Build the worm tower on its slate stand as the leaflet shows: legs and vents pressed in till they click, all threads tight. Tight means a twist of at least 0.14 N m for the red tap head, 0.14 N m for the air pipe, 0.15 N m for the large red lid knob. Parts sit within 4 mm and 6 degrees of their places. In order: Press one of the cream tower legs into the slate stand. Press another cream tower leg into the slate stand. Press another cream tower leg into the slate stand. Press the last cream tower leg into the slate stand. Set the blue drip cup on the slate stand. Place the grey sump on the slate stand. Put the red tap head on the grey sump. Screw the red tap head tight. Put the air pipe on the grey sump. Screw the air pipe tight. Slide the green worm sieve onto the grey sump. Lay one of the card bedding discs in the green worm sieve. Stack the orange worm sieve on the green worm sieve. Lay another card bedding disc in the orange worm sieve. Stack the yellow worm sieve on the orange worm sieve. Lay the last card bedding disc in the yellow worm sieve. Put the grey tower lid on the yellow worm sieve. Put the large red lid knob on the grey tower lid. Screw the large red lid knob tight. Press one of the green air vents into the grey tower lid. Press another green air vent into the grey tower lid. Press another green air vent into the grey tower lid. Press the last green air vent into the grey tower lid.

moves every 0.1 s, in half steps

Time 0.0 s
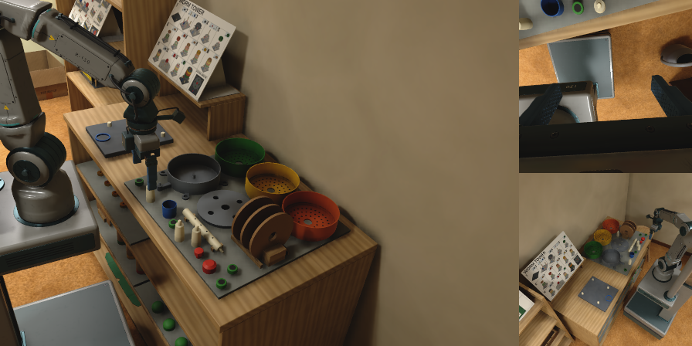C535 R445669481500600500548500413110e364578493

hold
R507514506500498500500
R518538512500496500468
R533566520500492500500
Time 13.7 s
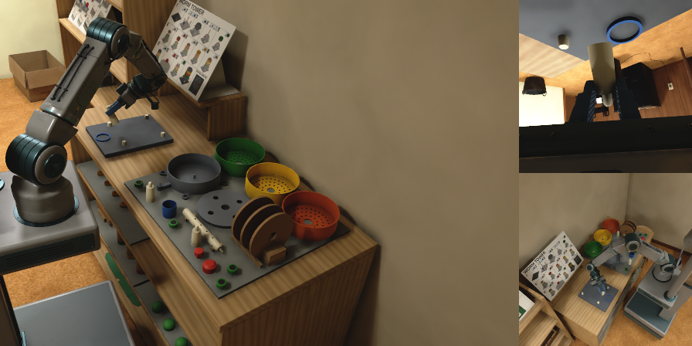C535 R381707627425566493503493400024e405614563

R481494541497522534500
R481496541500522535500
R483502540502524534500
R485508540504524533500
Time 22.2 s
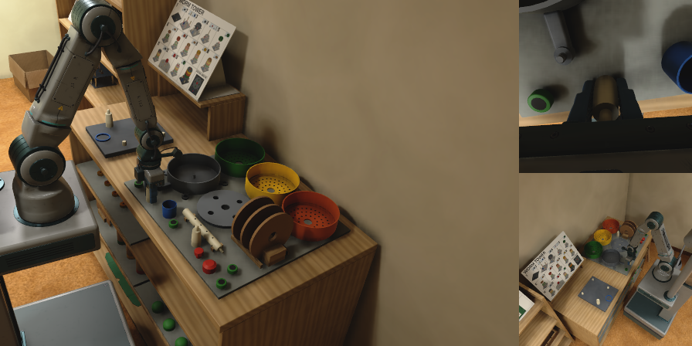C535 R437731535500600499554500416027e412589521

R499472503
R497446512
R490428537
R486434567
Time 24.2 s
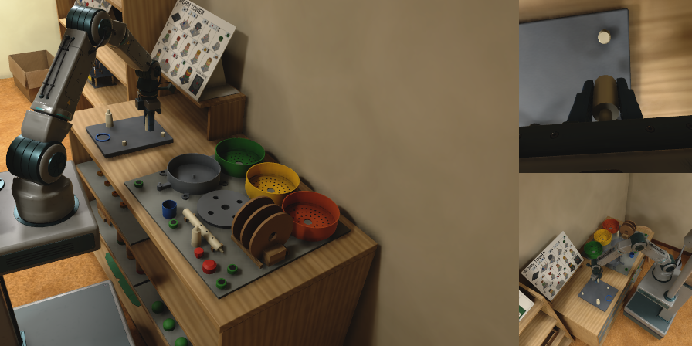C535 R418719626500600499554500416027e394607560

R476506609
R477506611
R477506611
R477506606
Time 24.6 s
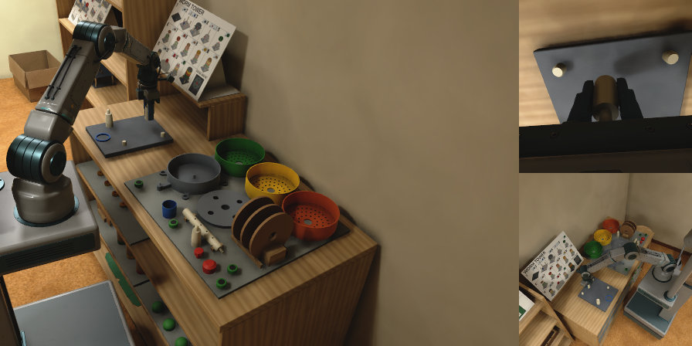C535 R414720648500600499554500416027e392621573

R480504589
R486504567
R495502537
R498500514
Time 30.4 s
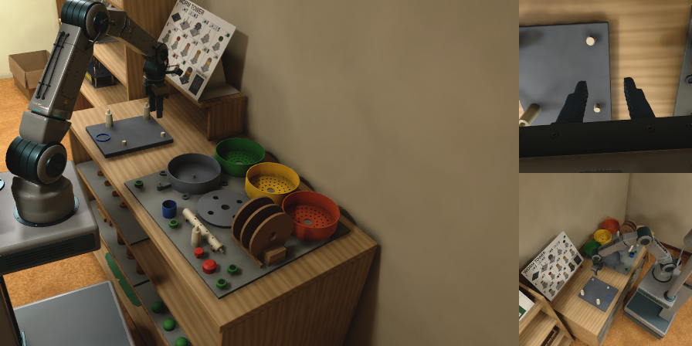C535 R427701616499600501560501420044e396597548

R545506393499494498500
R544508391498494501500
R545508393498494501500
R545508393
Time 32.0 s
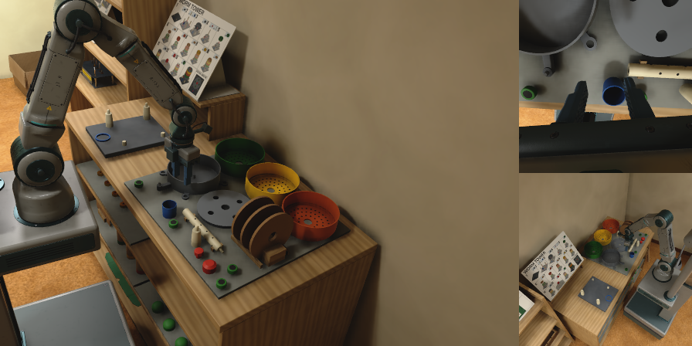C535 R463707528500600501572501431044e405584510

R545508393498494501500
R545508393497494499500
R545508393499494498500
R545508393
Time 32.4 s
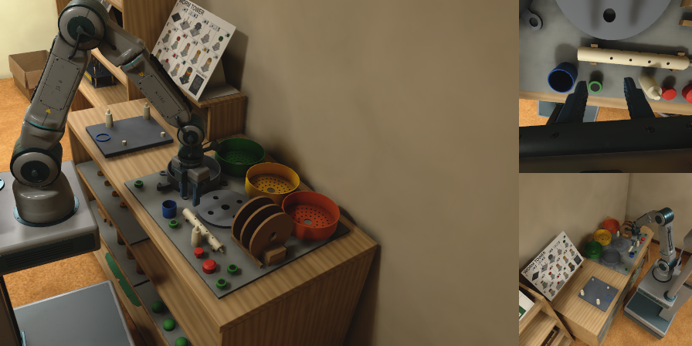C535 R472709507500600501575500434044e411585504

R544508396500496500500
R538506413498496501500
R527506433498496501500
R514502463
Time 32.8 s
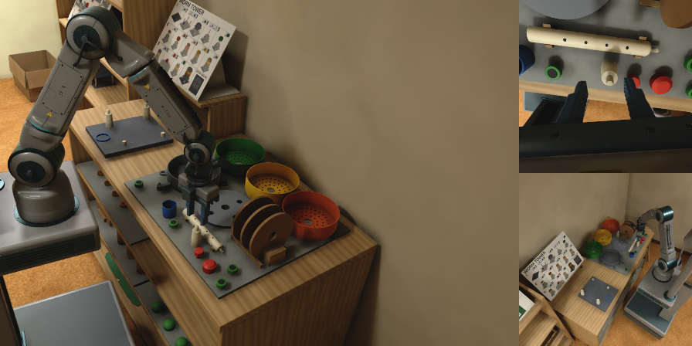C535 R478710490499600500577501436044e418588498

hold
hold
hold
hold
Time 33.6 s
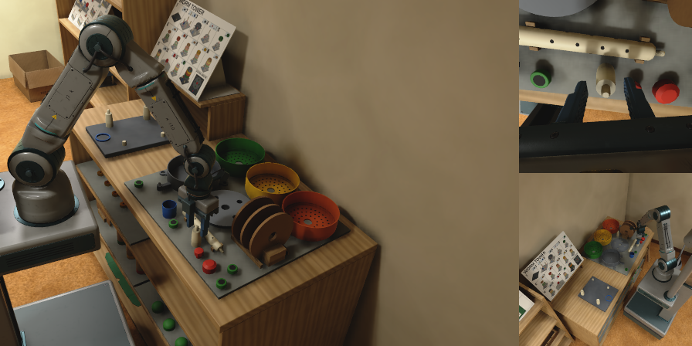C535 R478721490500600500577500436044e424591497

R500574500e553534505
R498554501
R500526500
hold
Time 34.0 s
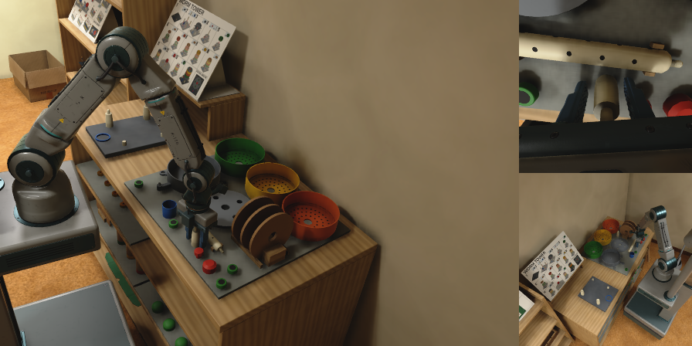C535 R478731490500600500577500436044e433597498

R500500500
R500500500500500500471
R500500500
hold
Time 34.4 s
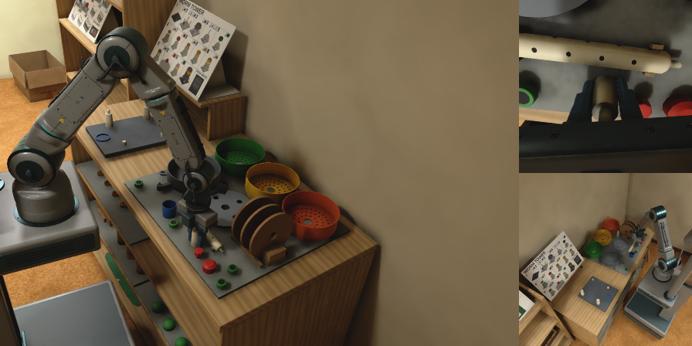C535 R478731490500600500577500436027e433597498

hold
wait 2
R497470503
R495440513
R485422541
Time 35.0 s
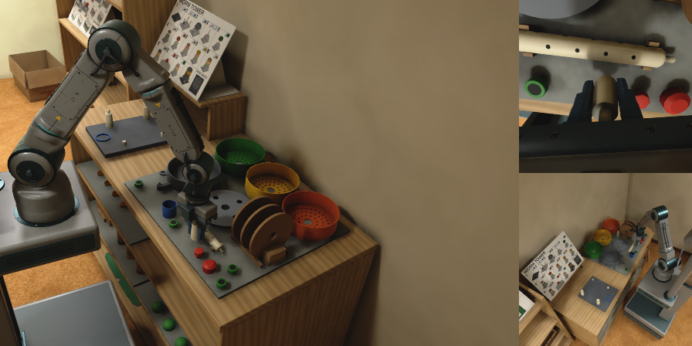C535 R477723492500600500577500436027e428594499

R475430572
R468448597
R465468609
R463484615
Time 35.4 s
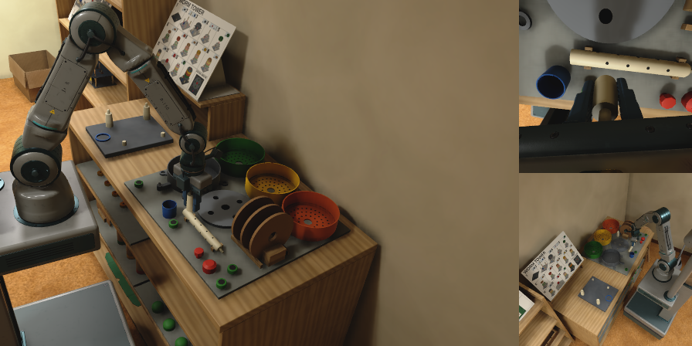C535 R471714511500600500577500436027e416588506

R461494615
R461498615
R461500615
R461500615
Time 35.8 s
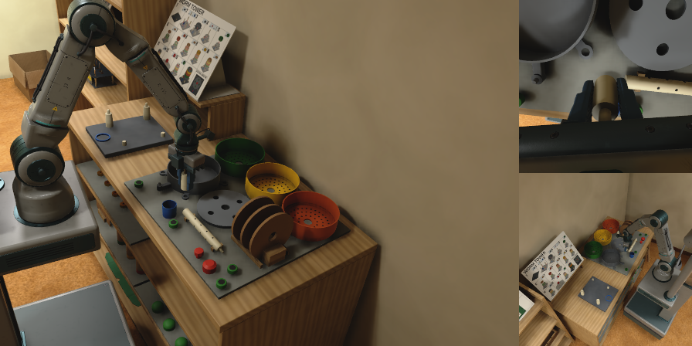C535 R464713535500600499577500436027e411587514

R461500615
R461500615
R463500615
R461498615
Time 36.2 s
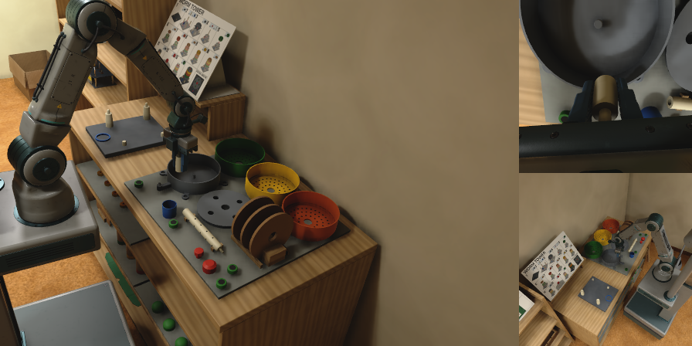C535 R456713558500600499577499436027e408588524

R462498617
R461500615
R463500615
R463500615e482524558
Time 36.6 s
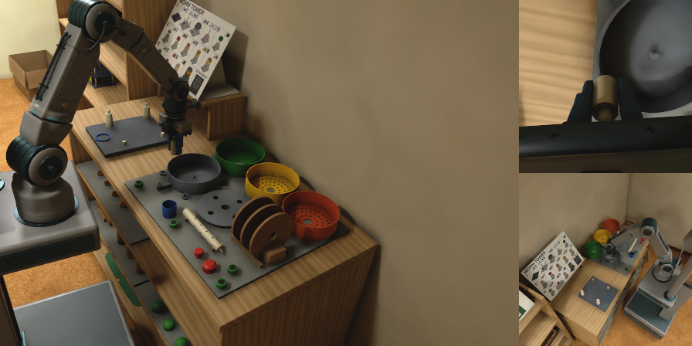C535 R449713582500600499577499436027e406592534

R461500615e483526560
R461500615e485530559
R463498615e486532558
R463500615
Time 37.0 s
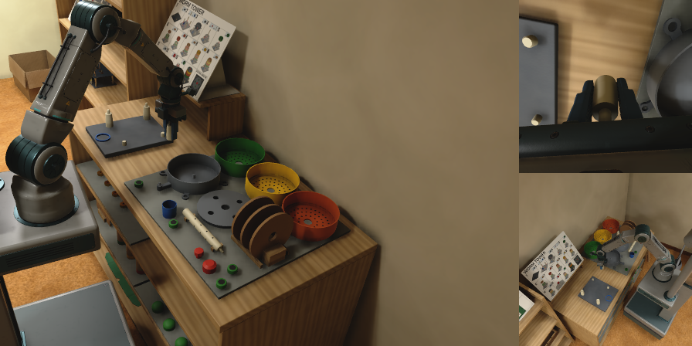C535 R442713602500600499577499436027e403598547

R461500615
R462508613
R464516608
R475534581
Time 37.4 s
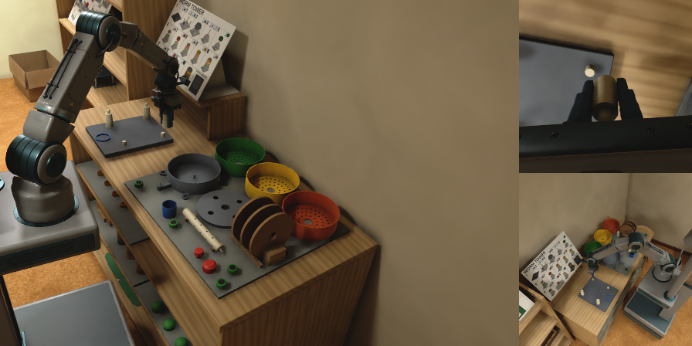C535 R434715628500600499577499436027e400608560

R483542551
R494532520
hold
R500500500
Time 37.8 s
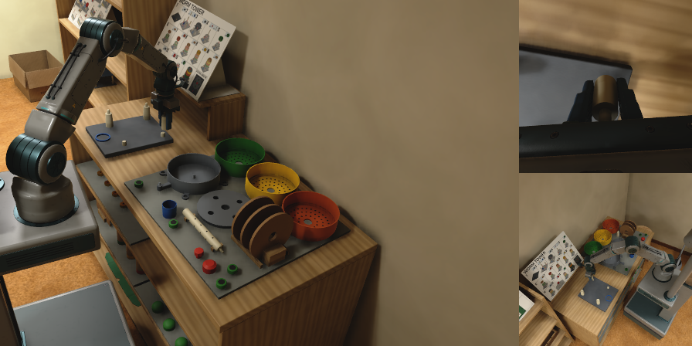C535 R432721632500600500577500436027e400614565

hold
hold
R498500496
R498502495
R494502492503500501500
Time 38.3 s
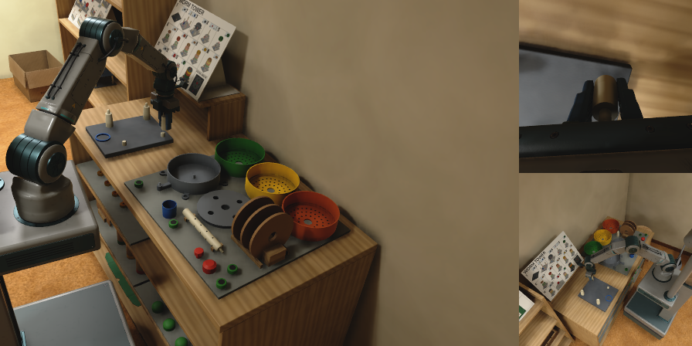C535 R432721631500600500577500436027e400614565

R494504492
R496504491
R495506493
R495508493
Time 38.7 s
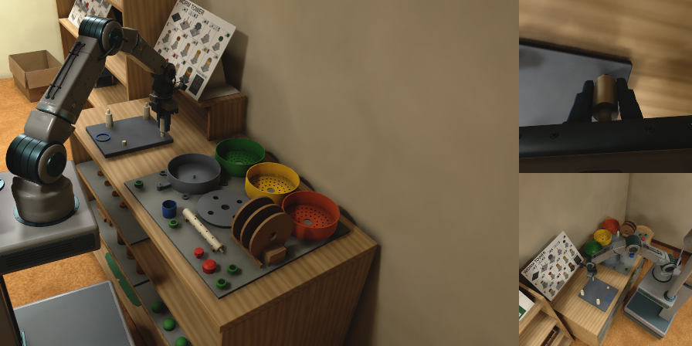C535 R431722630500600501577501436027e400613564

R496508495
R498510496
R499510498
R500510500
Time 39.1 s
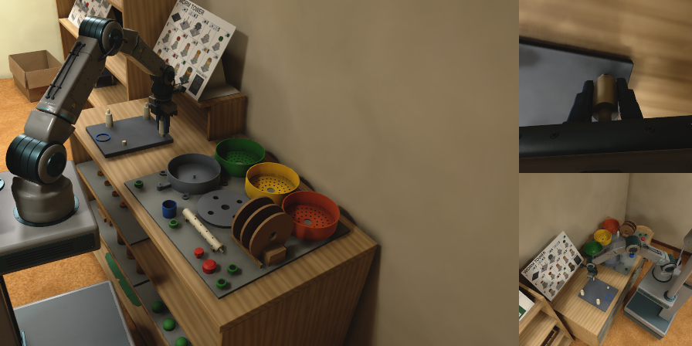C535 R430724629500600501577501436027e400613564

R500510500
R502512499
R502512499
R500510500
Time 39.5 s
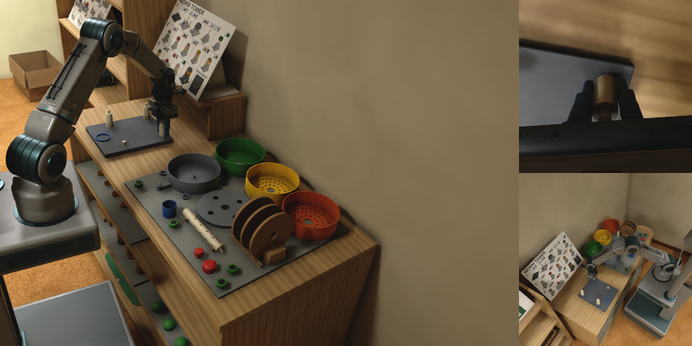C535 R431726629500600501577501436027e400614565

R500510500
R500510500
R500510500
R500510500
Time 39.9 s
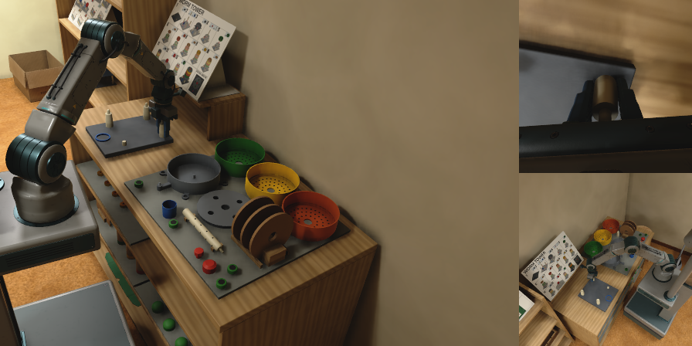C535 R431728629500600501577501436027e401615566

R500514500
R500518500
R500524500
R499528498
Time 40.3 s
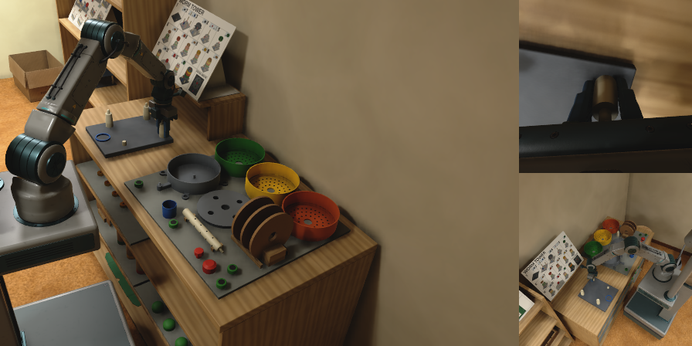C535 R431728629500600501577501436027e401616566

R500502500
R500500500
hold
hold
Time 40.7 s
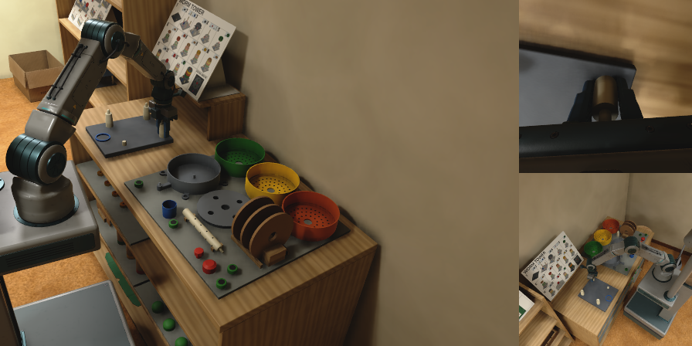C535 R431728629500600501577501436027e401616566

hold
hold
R499498498
R499496498
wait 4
R500498500500500500517
hold
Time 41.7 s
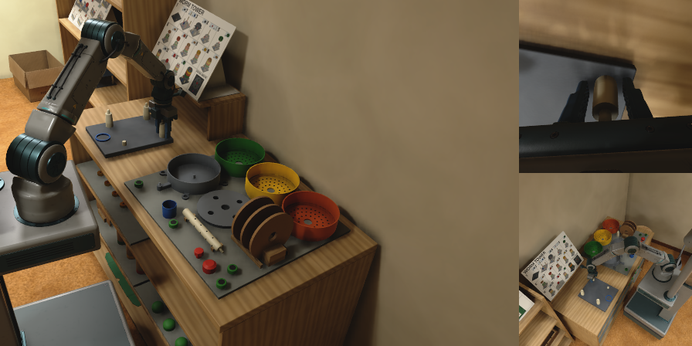C535 R431728629500600501577501436044e401615566

R500500500
hold
R500496500
R500472500
R503444497
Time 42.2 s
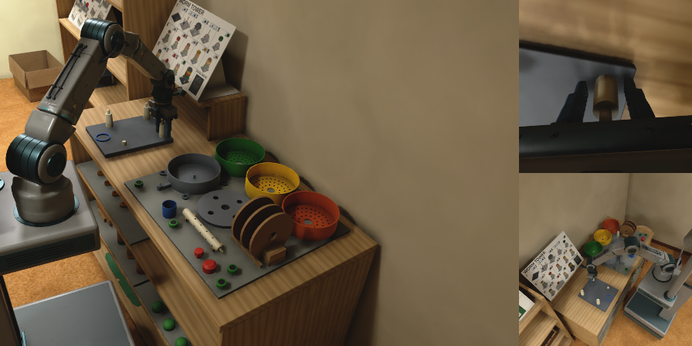C535 R430726630500600501577501436044e400615565

R510414489502506499500
R523402477502516499500
R539408459503528497500
R555426441503540497500
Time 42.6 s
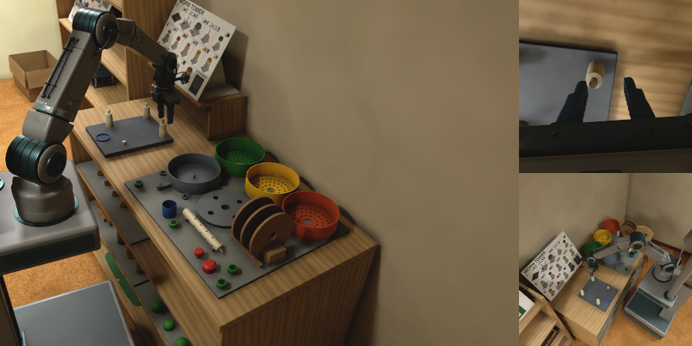C535 R435708625501600502570501428044e399605557

R567446429504548494500
R575460423504554494500
R578476420503556492500
R581486416503556492500
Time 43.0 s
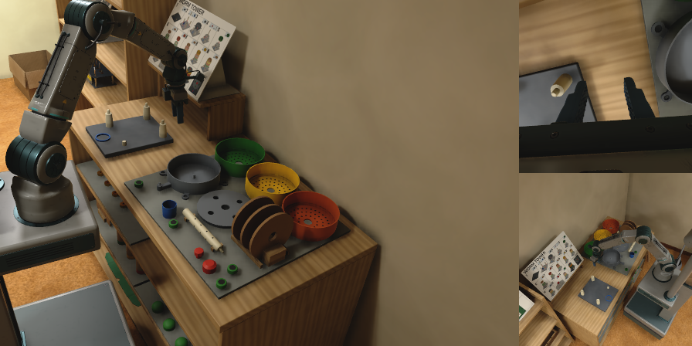C535 R449700610507600504540501408044e398597547

R580494414501556493500
R580498414500558491500
R580504414500558491500
R580508414500558491500
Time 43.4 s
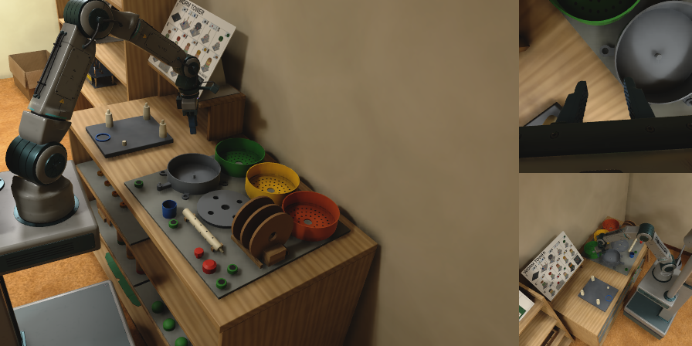C535 R463699595513599501505501400044e400595543

R581510412499556492500
R580510414496556491500
R578510413496556491500
R578510413497558493500
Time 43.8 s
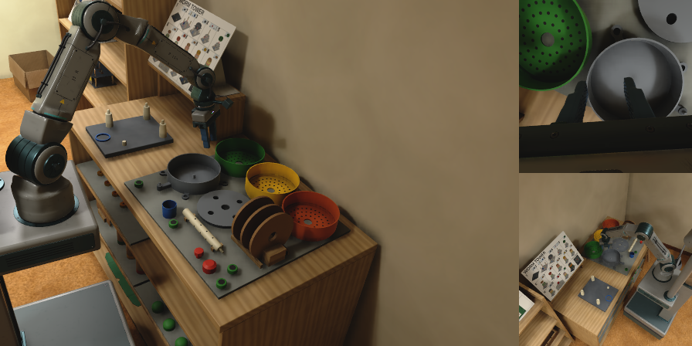C535 R481701575518598493461500408044e404597544

R579510411495558493500
R579510411495558493500e537534525
R577510411492556492500e542538525
R575510412492556492500e548542520
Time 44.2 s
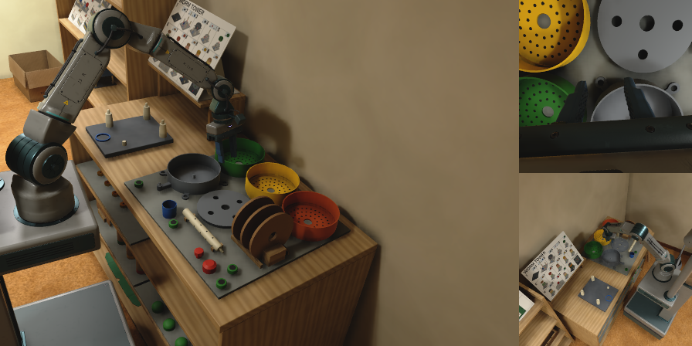C535 R497703557517597482428500431044e412603548

R575510412493556494500
R575510412494558496500
R575510412492558497500
R575512412490556498500
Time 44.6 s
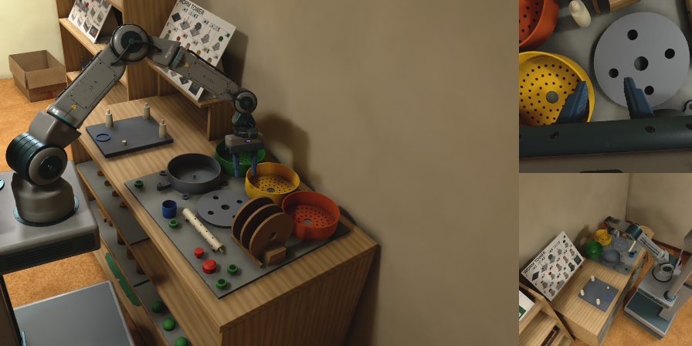C535 R512705539510595471406500465044e425614549

R573510413490556498500
R570510417492554497500
R558508428493546499500
R544506446496534500500
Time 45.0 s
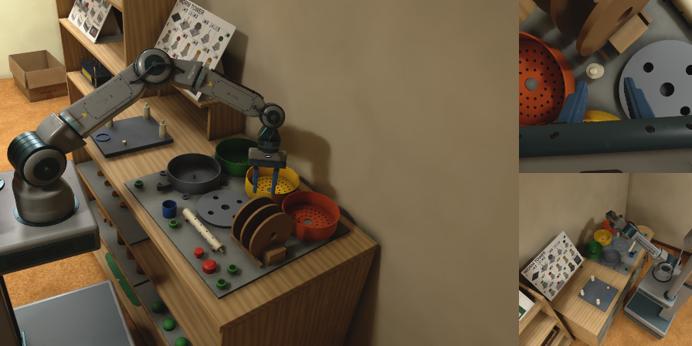C535 R526707522499593463400500502044e441628545

R525502472497520499500
hold
R500500500
hold
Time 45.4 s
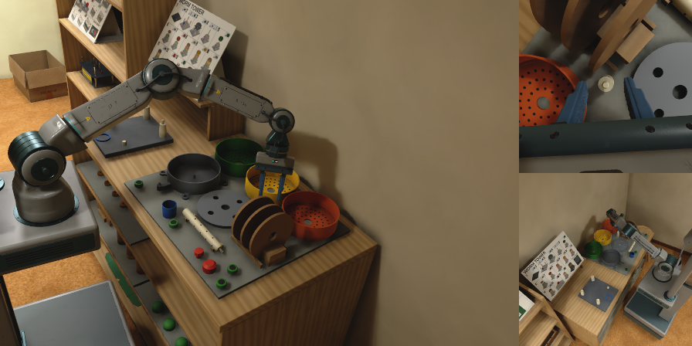C535 R529707519496593463401500511044e446631543

hold
R501528497
R502560495
R501590493
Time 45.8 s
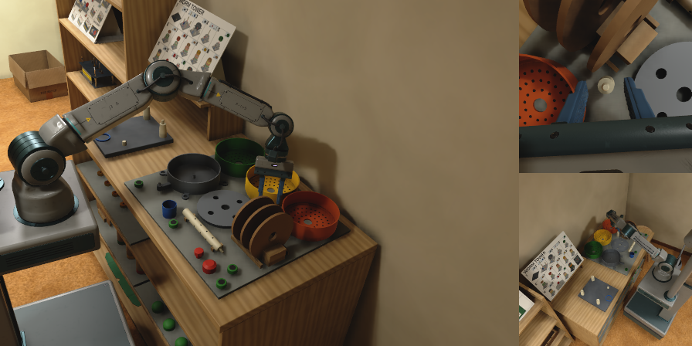C535 R529713518496593462401500510044e447634543

R501594497
R500582500
R500560500
R500530500
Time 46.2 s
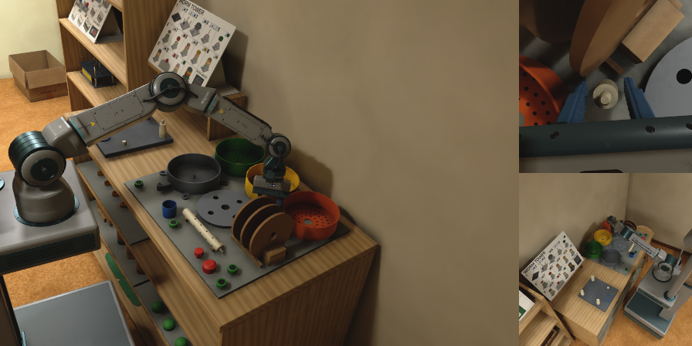C535 R529729517496593462401500511044e450642544

hold
R501500502
R498500501500500500471
hold
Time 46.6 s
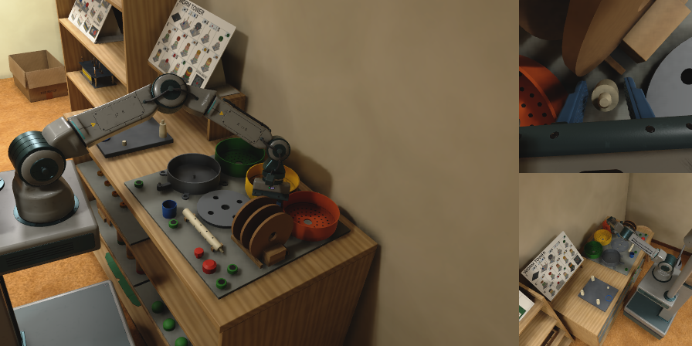C535 R529731518496593462401500511040e450643545

hold
hold
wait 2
R498472501500498500500
R492444506500496500500
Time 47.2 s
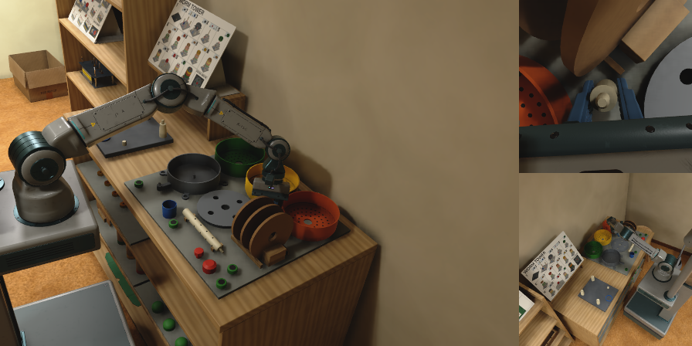C535 R529729518496593462401500510027e449641545

R468424523500486500500
R443430538500476500500
R422444552500466500500
R415464555498462501500
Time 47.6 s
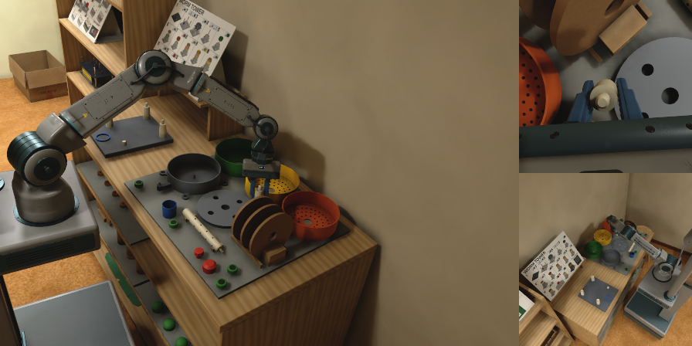C535 R519715525503593463400501495027e437626549

R412482558499460503500e408436534
R411492561501460502500
R411496561500462500500
R411498561500462500500
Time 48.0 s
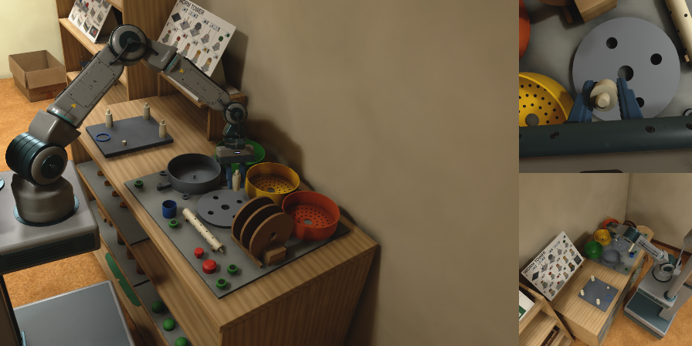C535 R501713537513593465406500467027e418613555

R411500561500460500500
R409500562500460500500
R409500562498460501500
R411500561498462501500
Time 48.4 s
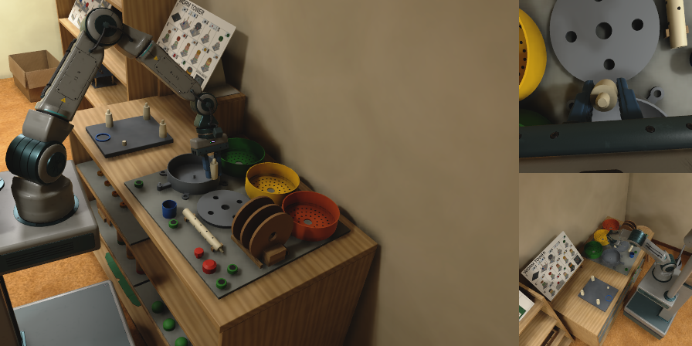C535 R485713548521593469416501445027e401605556

R411500561501462502500
R411500561501460502500
R410500564500460500500
R410500564500460500500
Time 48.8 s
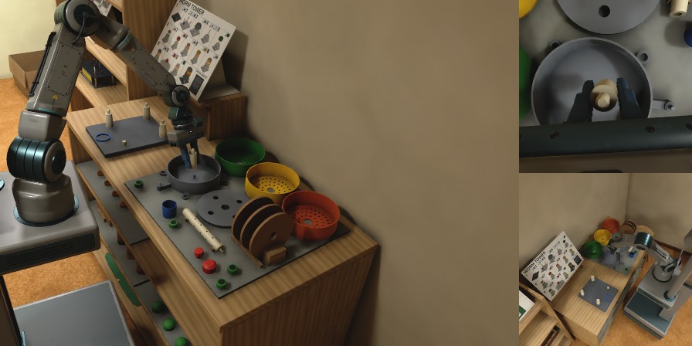C535 R465713562530593476438500422027e387599553

R409500562500462500500
R409500562501460502500
R407500563501460502500
R407500563500460500500
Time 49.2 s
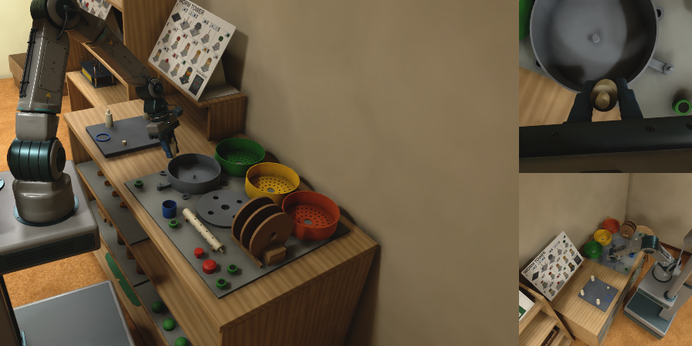C535 R447713575534593486462500408027e375595550

R409500562500462500500
R410500564500462500500
R410500564500460500500
R407500563500460500500
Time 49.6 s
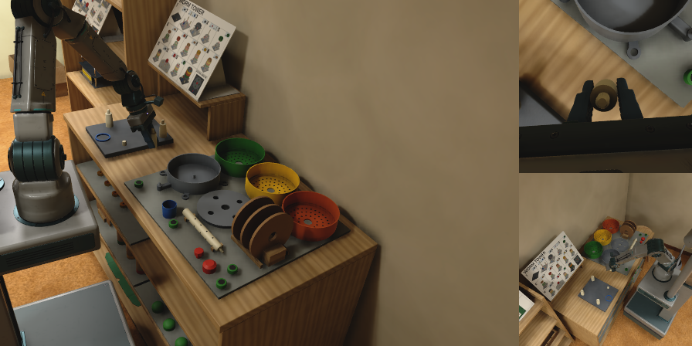C535 R428713588538593495488500401027e365594547

R407500563501460502500
R407500563501460502500
R407508563500460500500
R410518559500462500500
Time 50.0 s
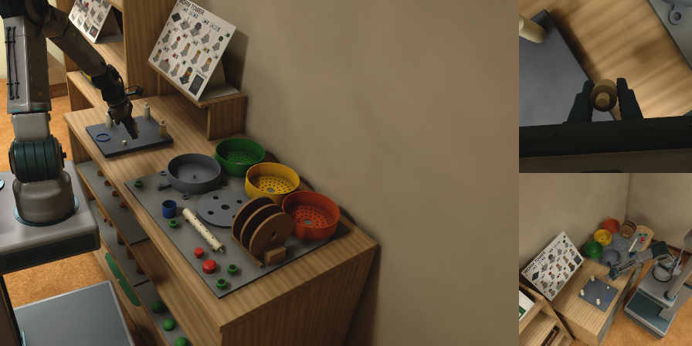C535 R410713601537593506517500401027e358594546

R432534545500472500500
R462540528501484502500
R484532509
R495512502500498500500
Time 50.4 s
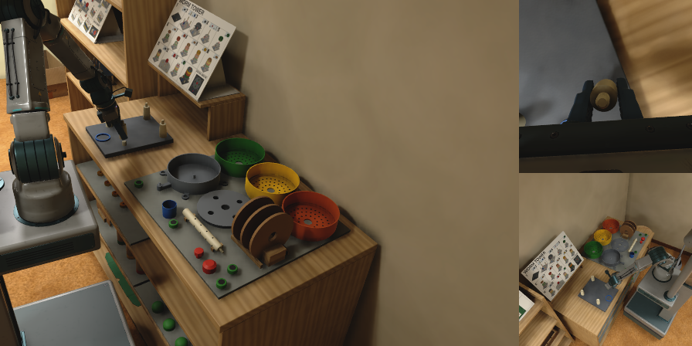C535 R400720607536593511530500405027e354598550

hold
hold
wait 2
R500500500
R503504501503500501500
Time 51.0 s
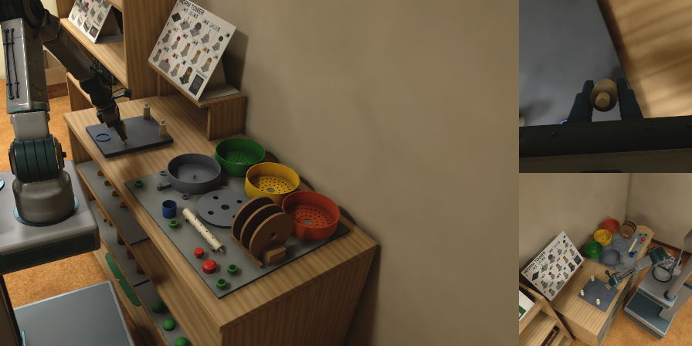C535 R400720607536593511530500405027e354598550

R503508503
R505510502
R503510501502500499500
R502512499
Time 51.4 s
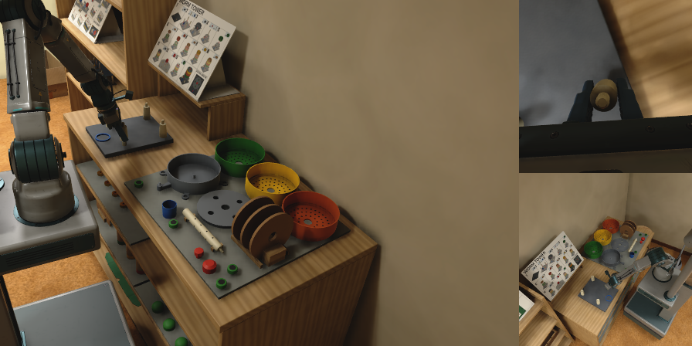C535 R400722608536593512530501405027e354599552

R500512500
R500512500
R500510500
R500512500
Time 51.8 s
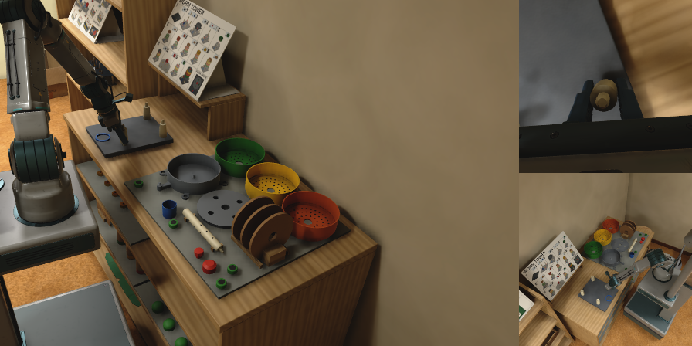C535 R400725608536592513530501405027e353601553

R500512500
R500512500
R500510500
R500512500
